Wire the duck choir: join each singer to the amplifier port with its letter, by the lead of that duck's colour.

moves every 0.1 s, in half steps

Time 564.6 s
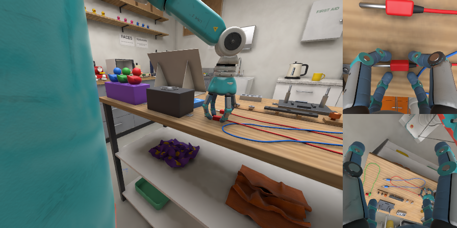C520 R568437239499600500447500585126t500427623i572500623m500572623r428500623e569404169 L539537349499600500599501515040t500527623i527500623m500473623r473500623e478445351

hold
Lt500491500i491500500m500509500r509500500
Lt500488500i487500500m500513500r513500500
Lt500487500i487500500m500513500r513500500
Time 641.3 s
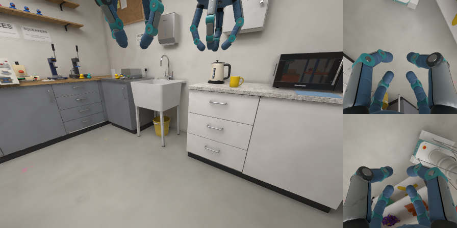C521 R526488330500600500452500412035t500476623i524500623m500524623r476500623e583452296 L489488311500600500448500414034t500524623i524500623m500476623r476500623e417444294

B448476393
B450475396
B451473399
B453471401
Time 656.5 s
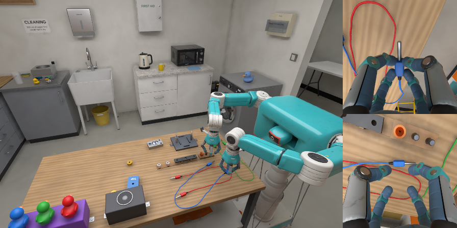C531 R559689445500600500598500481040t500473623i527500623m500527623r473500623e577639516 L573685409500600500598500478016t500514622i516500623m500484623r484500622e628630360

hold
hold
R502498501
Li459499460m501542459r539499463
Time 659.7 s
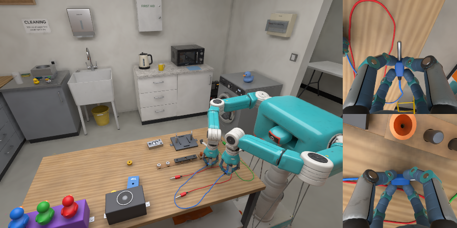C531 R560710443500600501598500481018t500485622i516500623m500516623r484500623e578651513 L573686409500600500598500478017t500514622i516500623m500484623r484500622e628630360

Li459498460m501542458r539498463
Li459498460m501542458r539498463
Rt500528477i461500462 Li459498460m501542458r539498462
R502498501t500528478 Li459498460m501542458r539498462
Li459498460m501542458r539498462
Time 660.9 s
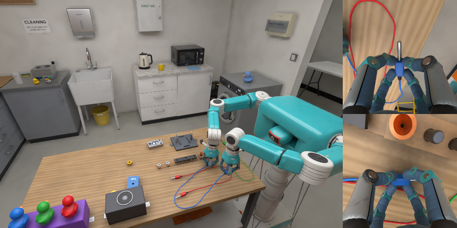C531 R560710443500600501598500481017t500486621i516500622m500516623r484500622e578651513 L573686409500600500598500478016t500514622i516500622m500484623r484500622e628630360

R498486499 L492494493501500503500i459498459m501542457r539498462
R490460497 L473488479500500506500i459498459m501542457r539498462
R483438493 L458482466498498508500t500472480i459498460m501542458r539498463
R478430491e502458482 L450480461495500509500i459498460m501542458r539498463
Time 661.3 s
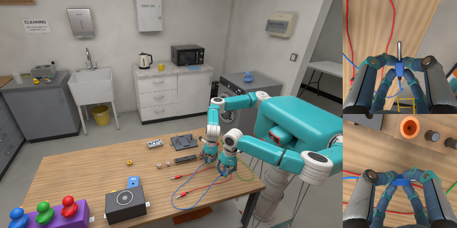C531 R557701442500600501598500481017t500486621i516500622m500516623r484500622e578648512 L566683403496600499598504479017t500514622i516500623m500484623r484500622e628630361

R468428483499500504500 L446478460496500511500i459498459m501542457r539497462
R456428473497500510500 L444472459496500511500i459498459m501542457r539497462
R450428467496500513500 L445462461496500513500i459498459m501542457r539497462
R445430468495500515500t500527479m500460460 L448456466495500517500i459498459m501542457r539497462
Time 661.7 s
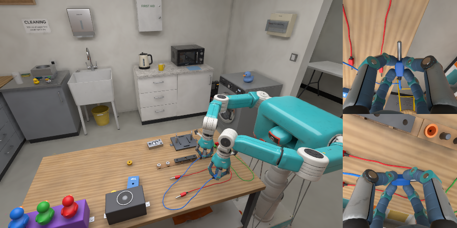C531 R546687436493600498598507481017t500486621i516500622m500516623r484500622e580639504 L554677395487599496597512478017t500514622i516500622m500484623r484500622e626629364

R447428470495500517500 L452448474494500519500i459498459m501542457r539497462
R448426471494500519500 L456440480493500521500i459498459m501542457r539497462
R453422477493500523500 L463432484491500522500i459498460m501542457r539497463
R457418482492500525500 L470426488491500522500i459498460m501542457r539497463
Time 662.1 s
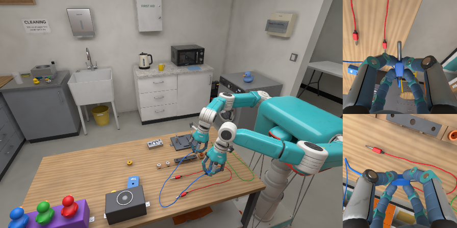C531 R535671430478597494596520480017t500486621i516500622m500516623r484500622e584631495 L544664390472595491594526477017t500514622i516500622m500484623r484500622e626624368

R462412488491500527500 L477422493493500521500i459497459m501542457r539497462
R470410490491500527500 L487420496495500517500t500473480i459497459m501542457r539497462
R479406493492500525500 L495420496495500515500i459497459m501542457r539497462
R492404498495500517500 L504420501496500511500i459497459m501542457r539497462
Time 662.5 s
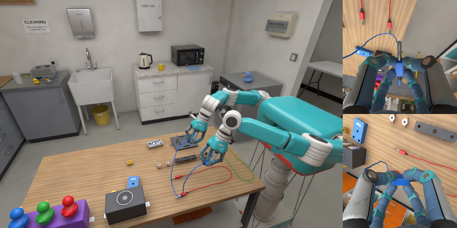C531 R528652428461591488591536479017t500486621i516500622m500516623r484500622e587622493 L541648389460591487590536476017t500514622i516500622m500484623r484500622e627617370

R506406502496500511500e520450498 L511422504498500508500i459497459m501542457r539497462
R517408505497500510500e517450505 L515426505498500508500i459497459m501542457r539497462
R518418508498500508500 L515436505i459497459m501542457r539497462
R517436505 L513448504499500504500i459497460m501542457r539497463
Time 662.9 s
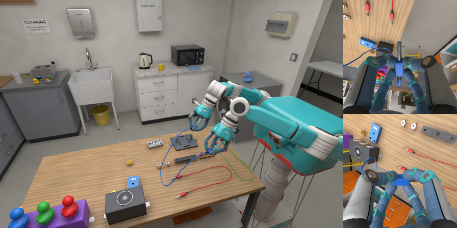C531 R530634429456589486589541478017t500486621i516500622m500516623r484500622e591612493 L543633390456589486588540475017t500514622i516500622m500484623r484500622e630609371

R511458504499500502500 L508464502i459497460m501542457r539497463
Li459497460m501542457r539497463
L503496503i459497460m501542457r539497463
R502498501 Li459497460m501542457r539497463
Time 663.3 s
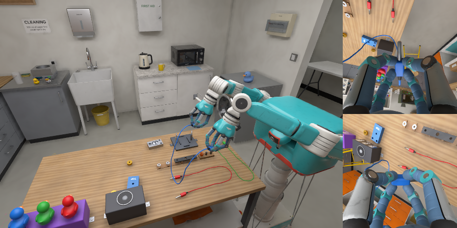C531 R531630429455588486588541478017t500486621i516500622m500516623r484500622e593610492 L544630390455588486588540475017t500514622i516500622m500484623r484500622e631607372

Li459497460m501542457r539497463
L503496499i459497460m501542457r539497463
Rt500526480i461501462m499459460r540501461 Li459497460m501542457r539497463
Li459497460m501542457r539497463
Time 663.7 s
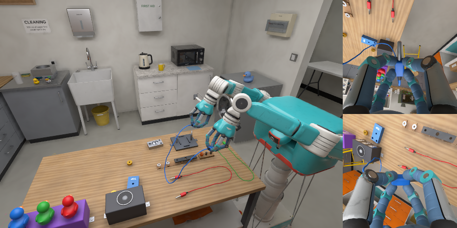C531 R531630429455588486588541478017t500486621i516500622m500516623r484500622e593610492 L544630390455588486588540475017t500514622i516500622m500484623r484500622e631607372

Li459497460m501542457r539497463
Lt501473481i459497460m501542457r539497463
Li459497460m501542457r539497463
Ri461501461m499459459r540501460 Li459497460m501542457r539497463
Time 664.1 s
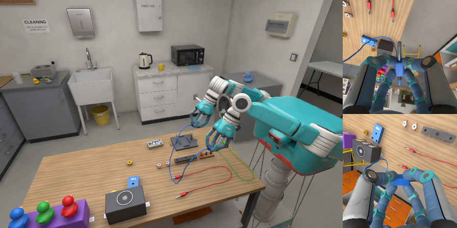C531 R531630429455588486588541478017t500486621i516500622m500516623r484500622e593610492 L544630390455588486588540475017t500514622i516500622m500484623r484500622e631607372

Ri461501461m499459459r540501460 Li459497460m501542457r539497463
Ri461501461m499459459r540501460 Li459497460m501542457r539497463
Ri461501461m499459459r540501460 Li459497459m501542456r539497462
Ri461501461m499459459r540501460 Li459497459m501542456r539497462
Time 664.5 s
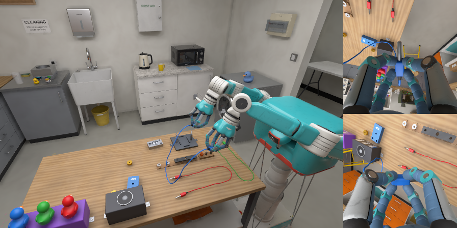C531 R531630429455588486588541478017t500486621i516500622m500516623r484500622e593610492 L544630390455588486588540475017t500514622i516500622m500484623r484500622e631607372

Ri461501461m499459459r540501460 Li459497459m501542456r539497462
Ri461501462m499459459r540501461 Li459497459m501542456r539497462
Rt500526481i461501462m499459459r540501461 Li459497459m501542456r539497462
Ri461501462m499459459r540501461 Li459497459m501542456r539497462
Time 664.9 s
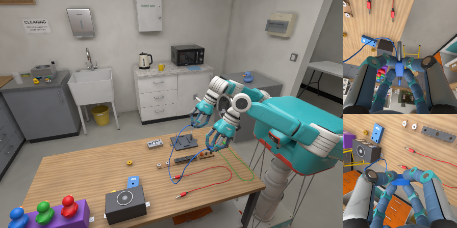C531 R531630429455588486588541478017t500486621i516500622m500516623r484500622e593610492 L544630390455588486588540475017t500514622i516500622m500484623r484500622e631607372

Ri461501462m499459459r540501461 Li459497459m501542456r539497462
Ri461501462m499459459r540501461 Li459497459m501542456r539497462
Ri461502462m499459459r540501461 Li459497459m501542456r539497462
Ri461502462m499459459r540502461 Li459497459m501542456r539497462
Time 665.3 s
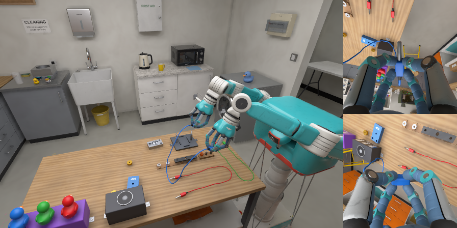C531 R531630429455588486588541478017t500486621i516500622m500516623r484500622e593610492 L544630390455588486588540475017t500514622i516500622m500484623r484500622e631607372

Ri461502462m499459459r540502461 Li459497459m501542456r539497462
Ri461502462m499459459r540502461 Li459497459m501542456r539497462
Ri461502462m499459459r540502461 Li459497459m501542456r539497462
Ri461502462m499459459r540502461 Li459497459m501542456r539497462
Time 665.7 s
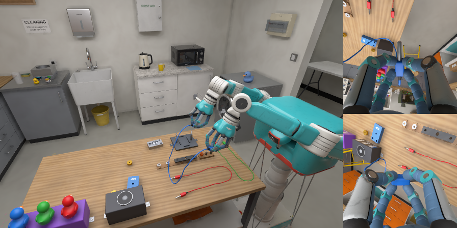C531 R531630429455588486588541478017t500486621i516500622m500516623r484500622e593610492 L544630390455588486588540475017t500514622i516500622m500484623r484500622e631607372

Ri461502461m499459458r540502460 Li459497459m501542456r539497462
Ri461502461m499459458r540502460 Li459497459m501542456r539497462
Ri461502461m499459458r540502460 Li459497459m501542456r539497462
Ri461502461m499459458r540502460 Li459497459m501542456r539497462
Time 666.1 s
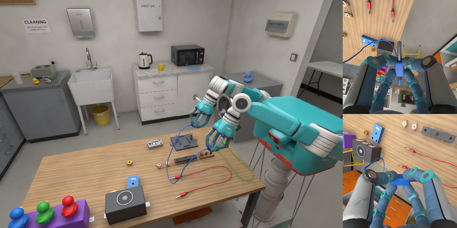C531 R531630429455588486588541478017t500486621i516500622m500516623r484500622e593610492 L544630390455588486588540475017t500514622i516500622m500484623r484500622e631607372

Ri461502461m499459458r540502460 Li459497459m501542456r539497462
Ri461502461m499459458r540502460 Lt501474482i459497460m501542456r539497463
Ri461502461m499459458r540502460 Li459497460m501542456r539497463
Ri461502461m499459458r540502460 Li459497460m501542456r539497463
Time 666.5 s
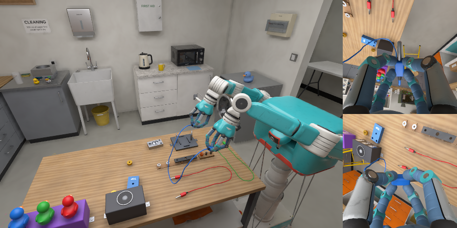C531 R531630429455588486588541478017t500486621i516500622m500516623r484500622e593610492 L544630390455588486588540475017t500514622i516500622m500484623r484500622e631607372

Ri461502461m499459458r540502460 Li459497459m501542456r539497462
Ri461502461m499459458r540502460 Li459497459m501542456r539497462
Ri461502461m499459458r540502460 Li459497459m501542456r539497462
Ri461502461m499459458r540502460 Li459497460m501542456r539497463
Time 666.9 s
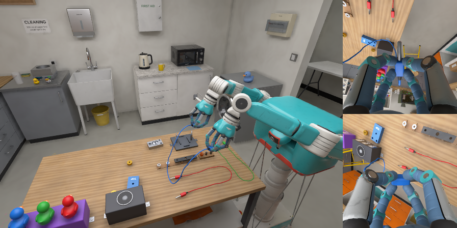C531 R531630429455588486588541478017t500486621i516500622m500516623r484500622e593610492 L544630390455588486588540475017t500514622i516500622m500484623r484500622e631607372

Rt500525482i461502461m499459458r540502460 Li459497460m501542456r539497463
Ri461502461m499459458r540502460 Li459497459m501542456r539497462
Ri461502461m499459458r540502460 Li459497459m501542456r539497462
Ri461502461m499459458r540502460 Li459497459m501542456r539496462
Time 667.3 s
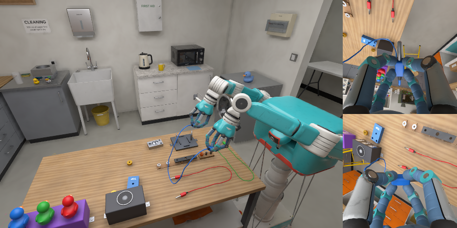C531 R531630429455588486588541478017t500486621i516500622m500516623r484500622e593610492 L544630390455588486588540475017t500514622i516500622m500484623r484500622e631607372

Ri461502461m499459458r540502460 Li459497459m501542456r539496462
Ri461502461m499459458r540502460 Lt501474482i459497459m501542456r539496462
Ri461502461m499459458r540502460 Lt501474482i459497459m501542455r539496462
Ri461502461m499459458r540502460 Lt501474482i459497459m501542455r539496462
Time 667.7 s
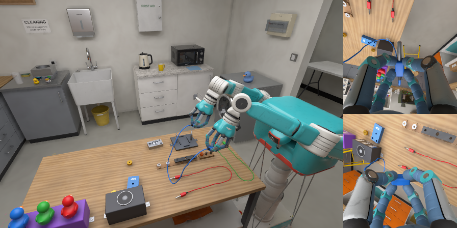C531 R531630429455588486588541478017t500486621i516500622m500516623r484500622e593610492 L544630390455588486588540475017t500514622i516500622m500484623r484500622e631607372

Ri461502461m499459458r540502460 Lt501474482i459497459m501542455r539496462
Ri461502461m499459458r540502460 Li459497460m501542456r539496463
R507492504494512498500i461502461m499459458r540502460 L508492502504490501500i459497460m501542456r539496463
R515482513486534491500i461502462m499459458r540502460 L518482504515470500500i459497460m501542456r539496463
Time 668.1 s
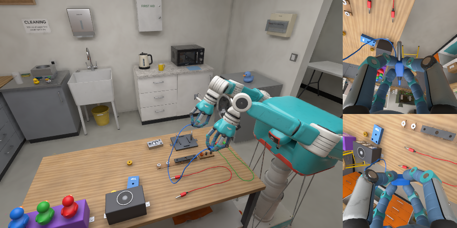C531 R532630429456589487587539471017t500486621i516500622m500516623r484500622e593610493 L544630390456589485589541482017t500514622i516500622m500484623r484500622e631607372

R521474519479550487500i461502462m499459458r540502460 L523474505521456500500i459497460m501542456r539496463
R524472518478556484500i461502462m499459458r540502460 L525472506521454498500i459497460m501542456r539496463
R524474518478556484500i461502462m499459458r540502460 L525474506521454498500i459497460m501542456r539496463
R523474520478554484500i461502462m499459458r540502460 L528476505523452499500i459497460m501542456r539496463
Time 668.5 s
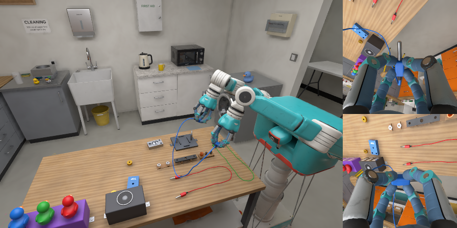C531 R537625433461592489571522433017t500486621i516500622m500516623r484500622e594607494 L550625391462592486589540520017t500514622i516500622m500484623r484500622e632604374

R524476522480556485500t499525483i461502462m499459458r540502460 L530478503523452499500i459497460m501542456r539496463
R528480524480556485500i461502462m499459458r540502460e497484524 L530480505521452498500i459497460m501542456r539496463
R529484522481556488500i461502462m499459458r540502460 L530484505517452499500i459496460m501542456r539496463
R524488522483558488500i461502462m499459458r540502460 L529486507517452499500t501475483i459496460m501542456r539496463
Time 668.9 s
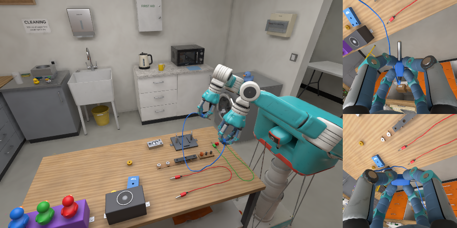C531 R542621438467594490538504408017t500485622i516500622m500516623r484500622e593604499 L556622392467594488576533556017t500514622i516500622m500484623r484500622e634602373

R525492521485560487500i461502461m499459457r540502459 L530488505516452497500i459496460m501542456r539496463
R525492521487560488500i461502461m499459457r540502459 L530490503516450497500i459496460m501542456r539496463
R526492523487558488500i461502461m499459457r540502459 L532492506516450497500i459496460m501542456r539496463
R528492524485558489500i461502461m499459457r540502460 L534492507515450499500i459496460m501542456r539496463
